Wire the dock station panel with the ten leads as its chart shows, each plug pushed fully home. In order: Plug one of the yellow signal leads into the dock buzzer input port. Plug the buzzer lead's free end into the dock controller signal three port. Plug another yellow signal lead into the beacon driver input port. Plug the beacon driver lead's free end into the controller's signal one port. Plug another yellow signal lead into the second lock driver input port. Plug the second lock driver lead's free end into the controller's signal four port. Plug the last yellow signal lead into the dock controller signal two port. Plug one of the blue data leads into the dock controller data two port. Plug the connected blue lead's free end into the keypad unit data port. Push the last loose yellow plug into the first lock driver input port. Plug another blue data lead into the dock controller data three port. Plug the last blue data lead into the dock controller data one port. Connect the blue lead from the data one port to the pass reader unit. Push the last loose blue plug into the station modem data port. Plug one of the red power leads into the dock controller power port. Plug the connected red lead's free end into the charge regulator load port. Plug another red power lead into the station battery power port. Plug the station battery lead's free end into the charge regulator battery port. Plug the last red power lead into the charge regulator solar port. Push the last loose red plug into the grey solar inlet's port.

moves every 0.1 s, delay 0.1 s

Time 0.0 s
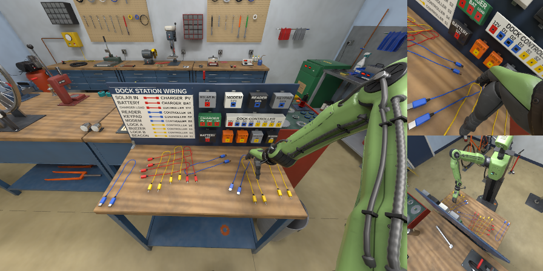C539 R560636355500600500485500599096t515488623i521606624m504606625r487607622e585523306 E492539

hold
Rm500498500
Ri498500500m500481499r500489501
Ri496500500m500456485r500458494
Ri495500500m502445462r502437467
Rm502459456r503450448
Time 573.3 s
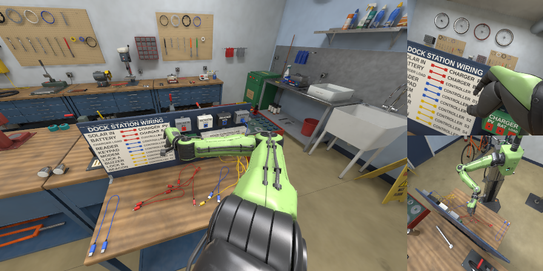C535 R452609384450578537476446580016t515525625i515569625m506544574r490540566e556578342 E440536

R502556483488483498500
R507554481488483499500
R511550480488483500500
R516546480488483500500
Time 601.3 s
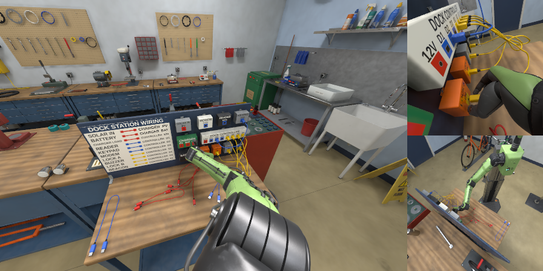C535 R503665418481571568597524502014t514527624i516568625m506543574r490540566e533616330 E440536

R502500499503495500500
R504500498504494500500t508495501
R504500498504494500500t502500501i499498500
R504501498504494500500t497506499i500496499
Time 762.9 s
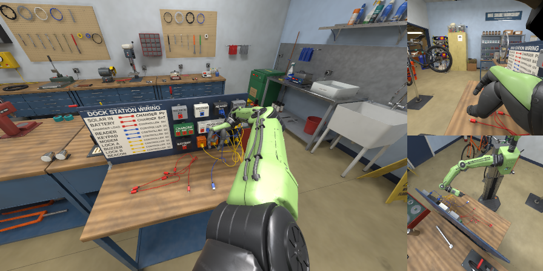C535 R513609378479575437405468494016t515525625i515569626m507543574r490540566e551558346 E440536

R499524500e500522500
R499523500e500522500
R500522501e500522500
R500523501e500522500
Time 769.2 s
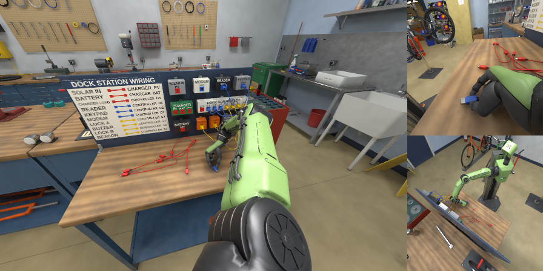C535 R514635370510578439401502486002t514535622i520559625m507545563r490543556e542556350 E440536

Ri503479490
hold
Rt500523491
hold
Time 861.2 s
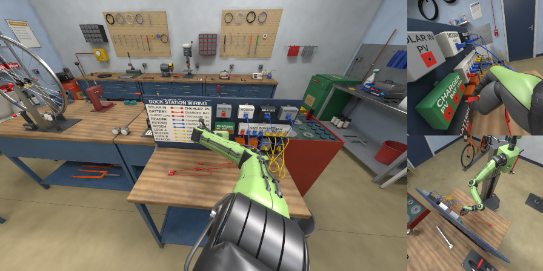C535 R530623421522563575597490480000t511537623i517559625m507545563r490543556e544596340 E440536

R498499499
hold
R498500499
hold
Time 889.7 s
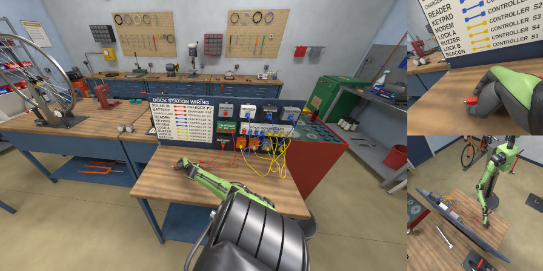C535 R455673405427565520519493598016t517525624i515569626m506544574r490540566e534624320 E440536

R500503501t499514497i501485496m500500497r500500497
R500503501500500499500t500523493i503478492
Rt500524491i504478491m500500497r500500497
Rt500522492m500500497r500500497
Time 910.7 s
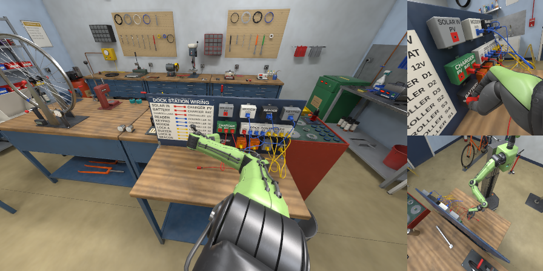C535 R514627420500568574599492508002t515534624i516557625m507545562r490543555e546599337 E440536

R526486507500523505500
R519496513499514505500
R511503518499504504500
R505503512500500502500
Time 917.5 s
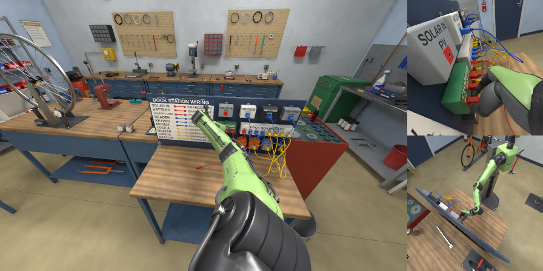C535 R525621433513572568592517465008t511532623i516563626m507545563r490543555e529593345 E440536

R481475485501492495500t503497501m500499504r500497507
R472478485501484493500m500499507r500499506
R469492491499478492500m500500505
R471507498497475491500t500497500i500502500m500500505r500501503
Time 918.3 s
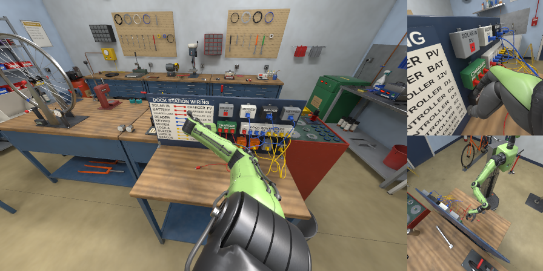C535 R506619427492573568598493519017t514525624i515569626m507543574r490540566e537597341 E440536

R485525495499475489500
R482529492499474490500
R480532489499473492500
R480533487499473494500
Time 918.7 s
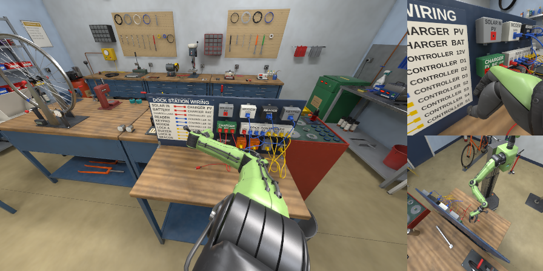C535 R498630424479576561581478555017t514524624i515569626m507544574r490540566e546599337 E440536

R483533487499473497500
R485531489499473500500
R488529489498473502500
R492527487497475503500
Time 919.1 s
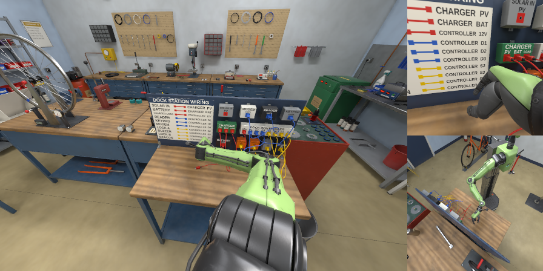C535 R491644419459578548551476583017t514524624i515569626m507544574r490540566e556597334 E440536

R495524484495477504500
R496522482493478505500
R499521479491479507500
R503520477489480508500
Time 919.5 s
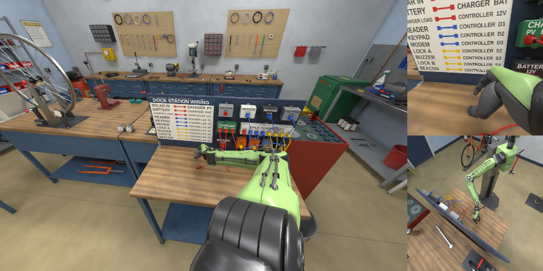C535 R488655411441577524520486597017t514524624i515569626m507544574r490540566e562590333 E440536

R512520478488484508500
R520519480487488507500
R522515484488491506500
R517510489492495504500
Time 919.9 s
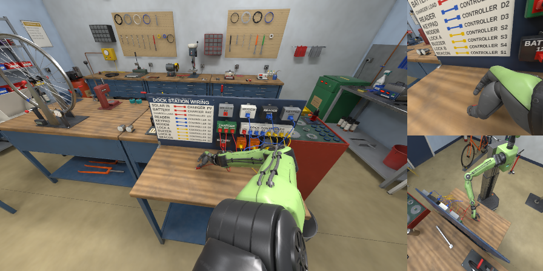C535 R493663400431572496499505600017t514524624i515569626m507544574r490540566e565586333 E440536

R509505494496498502500
hold
hold
R500499500500500500500
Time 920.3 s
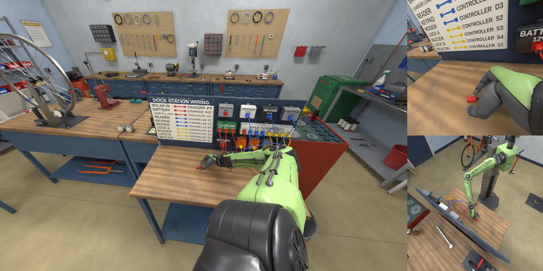C535 R497665398429569490495510599017t514524624i515569626m507544574r490540566e567586332 E440536

hold
hold
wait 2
R497502502503501501500
R493504505506502502500
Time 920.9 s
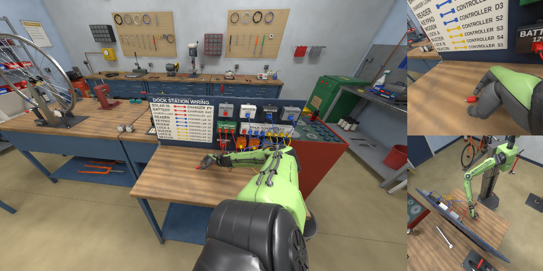C535 R497665398429569489495510599017t514524624i515569626m507544574r490540566e567585332 E440536

R492508506507503503500
R492511507507503503500
R493513505506503502500
R495513503504502501500
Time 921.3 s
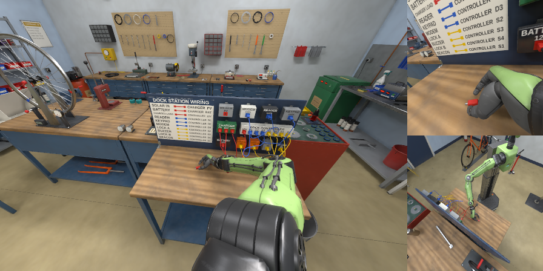C535 R494668401426567498499501600017t514524624i515569626m507544574r490540566e565596328 E440536

R498511501503501501500
R499508500
hold
hold
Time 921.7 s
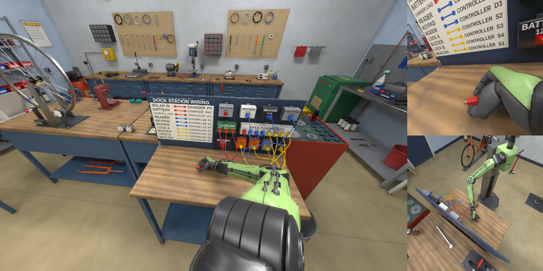C535 R492673402425566503501496600017t515524624i515569626m507544574r490540566e562604324 E440536

hold
hold
R499502501500501499500t500503500i501496499
R499503501t501510498i502488497m500500498r500500498
Rt501519495i503481494m500500497r500500497
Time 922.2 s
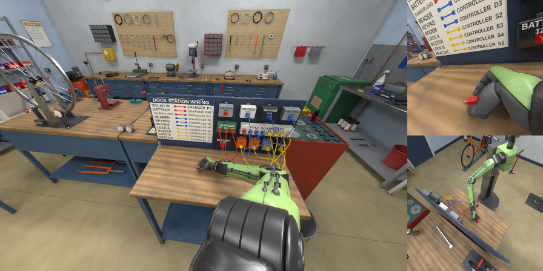C535 R492673402425566504501496600016t516525624i515568625m507544574r490540566e562604324 E440536

R500502501500500500500t501526491i503476491m500500497r500500497
Rt500518494i502484494m500500497r500500497
Rt499510497i501492498m500500497r500500497
Rt500512496i502489497m500500497r500500497
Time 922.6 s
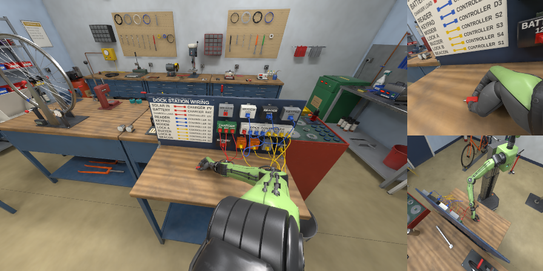C535 R492674402425566504502496600002t517534623i516558623m507544570r490540562e562605324 E440536

Rt499508498i501493498m500500497r500500497
Rt499510497i501491497m500500497r500501497
Rt500513496i502488496m500500497
Rt500518494i503483494m500500497r500501498
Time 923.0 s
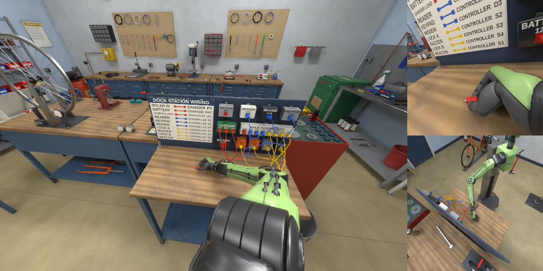C535 R492673402425566504502496600002t517534623i516558624m507544566r490541559e562605324 E440536

Rt501524490i504477490m500501498r500501498
Rt502528488i505474487
Rt502530486i505472485r500501499
hold
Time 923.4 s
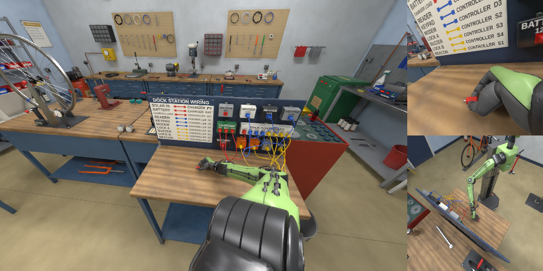C535 R492673402425566504502496600002t517534623i517557624m507545563r490542556e562605324 E440536

Rt502531486m500500499
Ri506471485
R500500500
R499496500e500496500
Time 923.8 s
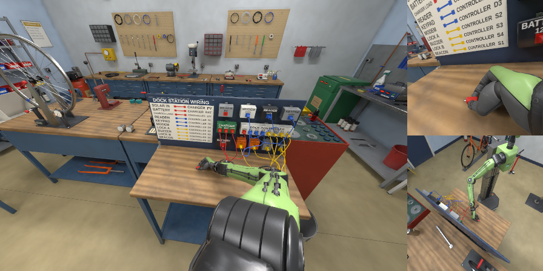C535 R492673402425566504502496600001t517535623i516557624m507545563r490543556e562605324 E440536

R499489500t501528488i505473487e499489500
R500480500t501521492i504480492m499501499r500501499e501481501
R500474499t500514496i502487496e502474502
R500474499i501486495e502474502
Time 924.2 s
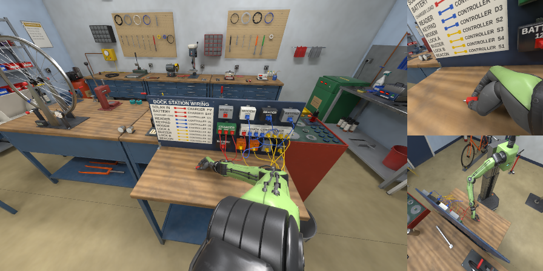C535 R492673402425566504502496600002t517534623i517558625m507545562r490543556e562604324 E440536

R500477499m500500501e501477501
R500478500t501516495r500500501e500478500
R500478500e500478500
R500479499e500479500
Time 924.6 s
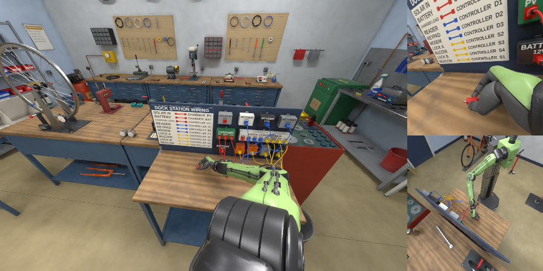C535 R492672402425566504501496600003t516534624i516558625m506545562r490544555e562604325 E440536

R500483499e498484497
R500491499e498492498
R500498500
hold
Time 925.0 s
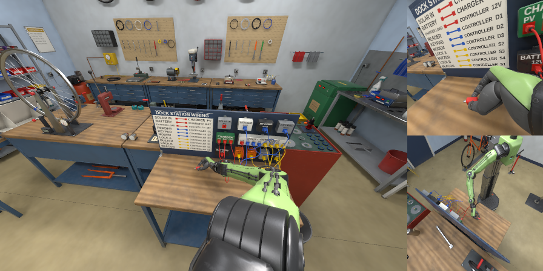C535 R492674402425566504501496600003t516534624i516558625m506545562r490544556e562605324 E440535

hold
hold
hold
R498494501499503499500
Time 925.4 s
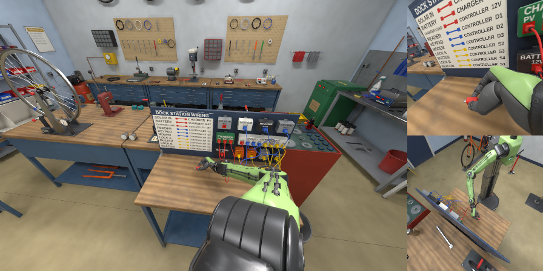C535 R492673402425566504502496600003t516534624i516558625m506545562r490544556e562605324 E440536

R497488503498506497500
R497487505497510495500t501517494i502484494
R497488506498515495500
R499486506499517495500
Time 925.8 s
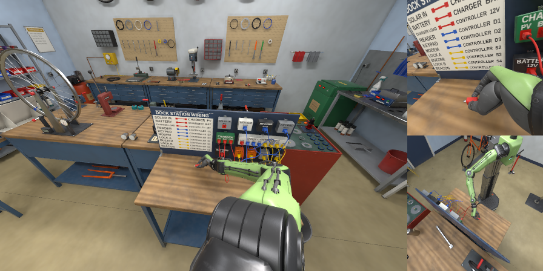C535 R491669404430570510513499599003t516534624i516558625m506545562r490544556e563601326 E440536

R501484505500518494500
R503482504501519495500t502520492i504481492r500499500
R506480505502520496500t501517494i503484494
R509477505503520496500
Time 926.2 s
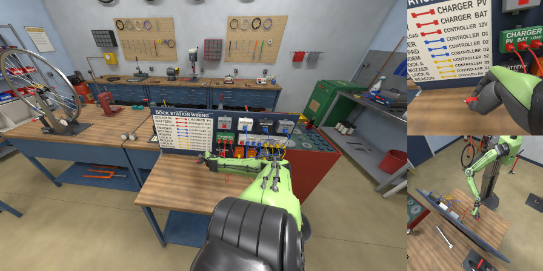C535 R493662407441575529540496591002t516535624i518558625m506545562r490543556e563596329 E440536

R511474506505521496500t501518494i500482493
R515471508506523496500t503521492i503479491
R519468510507524496500t503525490i504475489
R522465512507525497500t504528488i506473487
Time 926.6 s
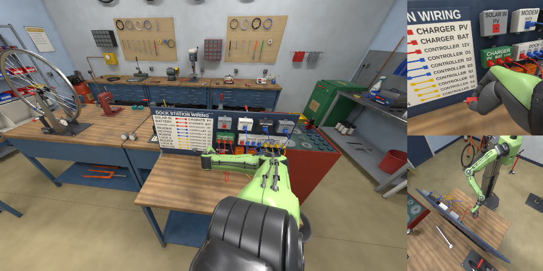C535 R499651411458575552568487573002t515534624i516558625m506545563r490543556e562594332 E440536

R524464512507526498500t504532485i506470484
R525465511507526499500t505535483i507468482
R526465511507526501500
R525466510506526502500t504534483
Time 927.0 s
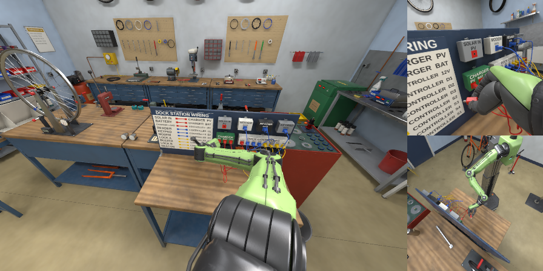C535 R510635417484569570589480540002t516535624i516557625m506545563r490543556e557594334 E440536

R525467509505526504500
R524470508504526505500
R523472507503525506500
R522474506502525508500
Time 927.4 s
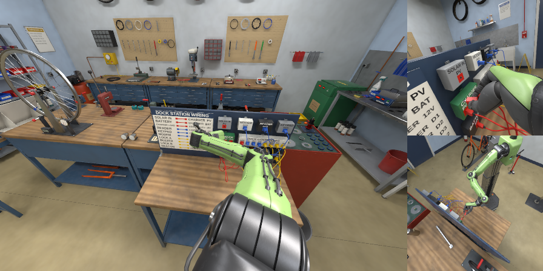C535 R522622422509564576599485501002t516535624i516557625m506545563r490543556e550594338 E440536

R521478505501524509500t503531486i506470484
R518488508500517507500t503529486i506471485
R514498511499508504500t504531485i506470484
R508502507499503502500t504534483i507467481
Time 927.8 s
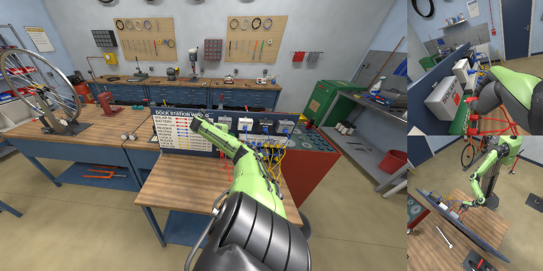C535 R530615425523566572596496472002t516535624i516557625m506545563r490543556e542593342 E440536

R503501502t503527488i505473487
Rt502519493i504481492m500500499r500501499
Rt501515495i502484494
hold
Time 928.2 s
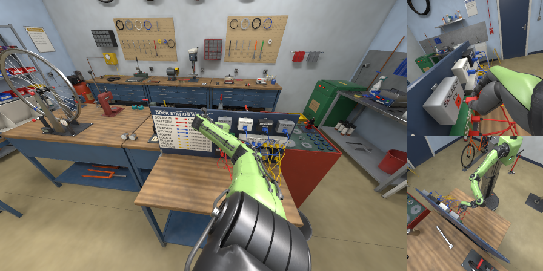C535 R532615426524566571596497471002t515535624i521557625m506545562r490543555e540593343 E440536

Rt503516494i498484493
hold
hold
hold
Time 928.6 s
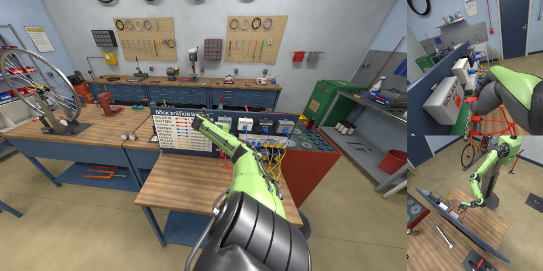C535 R532615426524566571596497471003t516534624i516557625m506545562r490544555e540593342 E440536

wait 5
R500499501499500501500t502517495i502485495m500500501r500499501
R500498503497500501500
R500498503497500502500t502516495i502486495
R500498503t502515495
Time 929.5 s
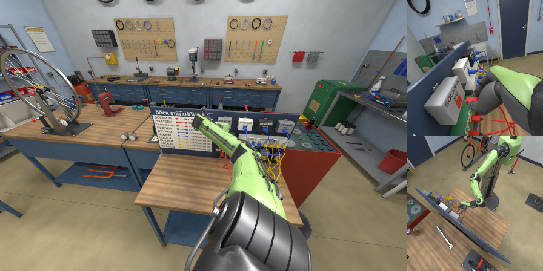C535 R532615427523568570596497471003t516534624i516558626m506545562r490543556e539592343 E440536

R500499502499500501500t502514495
R500499502499500501500
R500499501t501514495
hold
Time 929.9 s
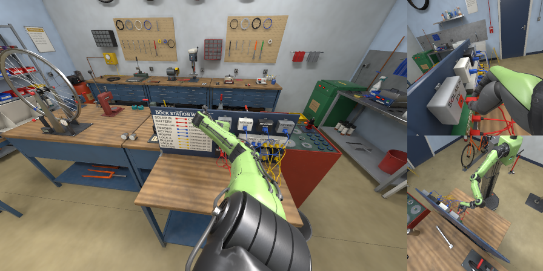C535 R532614428522570568596499471003t516534624i516558625m506545562r490543556e538592344 E440536

hold
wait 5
R500500501
R500500502500500501500
R500500502
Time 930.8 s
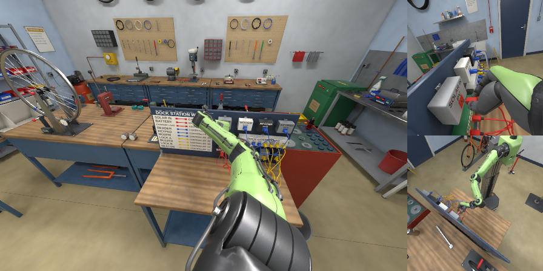C535 R532614428522570568596499471003t516534624i516558625m506545562r490543556e538592344 E440536

hold
R500499501500500501500
R500499502
R500500502
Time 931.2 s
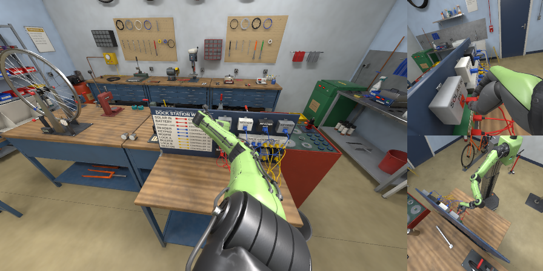C535 R532614429521570568596500471003t516534624i516558625m506545562r490543556e537592344 E440536

R501500502500500501500
R501500503t501517494i502483493
R500500503t502520493i503480492
Rt503523491i504478490
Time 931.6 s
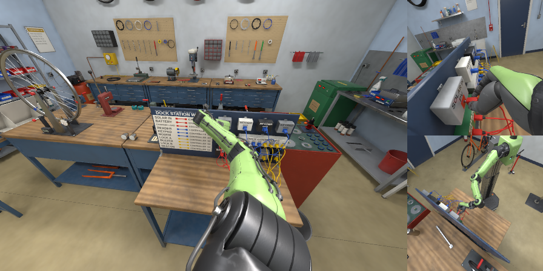C535 R532614430520571568596501470003t515534624i516558625m506545562r490543556e537591345 E440536

Rt504526490i505475488
Rt504528488i505472486
Rt504529487i504471485
R500501502t505529487
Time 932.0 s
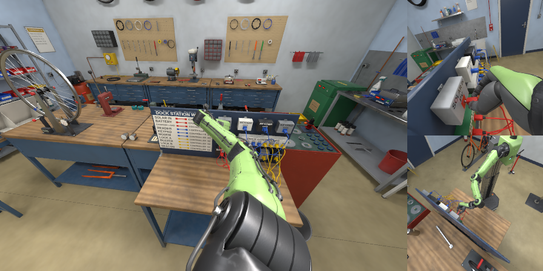C535 R532614430520571568596501470002t515535624i516557625m506545562r490543556e536591345 E440536

Rt505530486i506470484
R500501503500501501500t505531486i506469483
R500501504500501502500t505531485
R500501504501501502500t506531485
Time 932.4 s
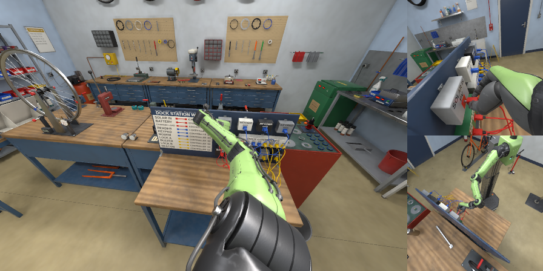C535 R532614431520571568595502470002t515535624i516557625m506545562r490543556e536591345 E440536

R501502505501502502500
R501502505500502503500
R501502506
R502502507500501502500
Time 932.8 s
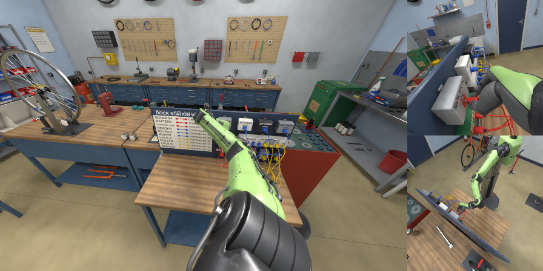C535 R532614432519571568594505467001t515535624i516558625m506545562r490543556e535591346 E440536

R502502507501502503500
R502502507
R502503508500501502500
R502504509500501503500
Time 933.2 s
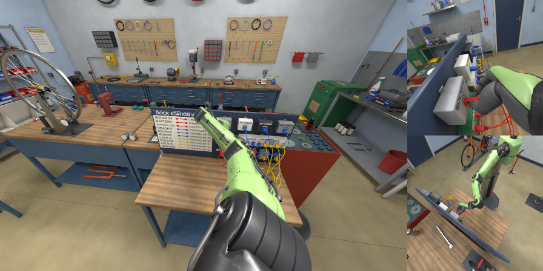C535 R532614433519571568593508465001t514536623i516558625m506545562r490543556e533591347 E440536

R502504509501501503500
R502504509501501502500t508528487
R502504509500501502500
R502505509500501502500
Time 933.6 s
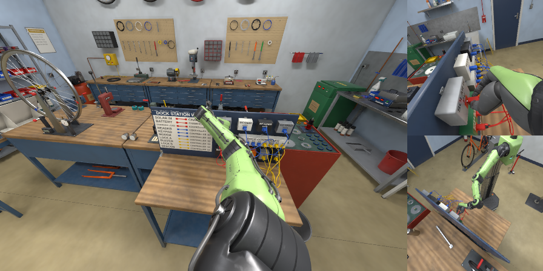C535 R532614434518572567592512463000t512537623i516559625m506545563r490543556e532590348 E440536

R502505509500501502500
Rt507529486
hold
hold
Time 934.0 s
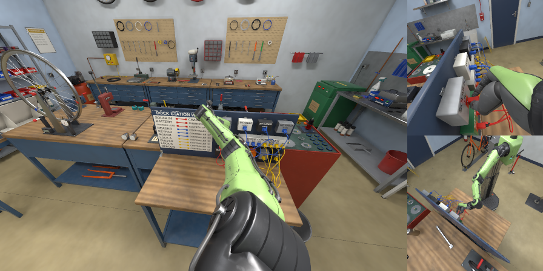C535 R532614434517572567591514461000t512537623i516559625m506545563r490543556e531590348 E440536

R501503505501500500500
hold
R501504505
Rt506523491i505475489
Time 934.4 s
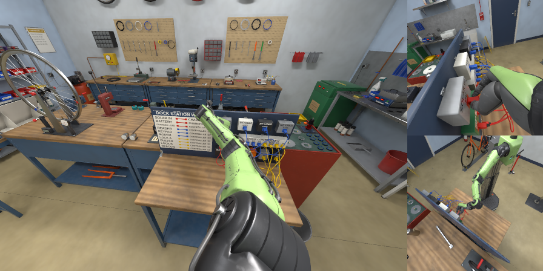C535 R532614434517572567591514461000t511537623i516559625m506545563r490543556e531590347 E440536

R500502503t502508497i502491497
R500500502499500499500t500499500i500501500
R500500501t500498500i500502500
Rt500497500i499502500
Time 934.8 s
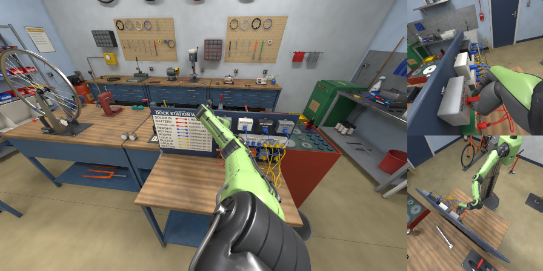C535 R532614433518572567591513461003t511536623i516561626m506545563r490543556e531590346 E440536

R500499499t500496500i499503500
R499497498t502493501i499505500m500498504r500498504
R494489495502499499500t503494501m500497505r500497506
R486482493503497498500t503496501m500499505r500498508
